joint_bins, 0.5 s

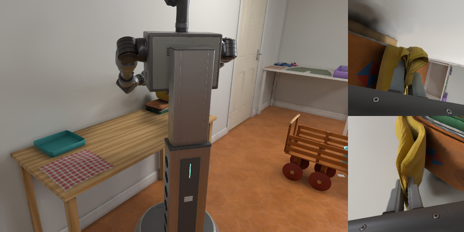R joints 72 19 -115 93 -1 -73 54, 660 -99 166, 89 -2 -45, -38 49 -78, 9. L joints 49 2 -52 59 -16 -37 -59, 752 -30 166, 72 -38 -58, 37 -49 79, 8. Torso joints 840. Base. Camera -1192 377 692, 90 -25 -36, -26 -96 3

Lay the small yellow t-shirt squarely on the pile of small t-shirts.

126 107 102 116 144 114 132 17 111 141 124 141 144 144 125 10 128 128 128 128
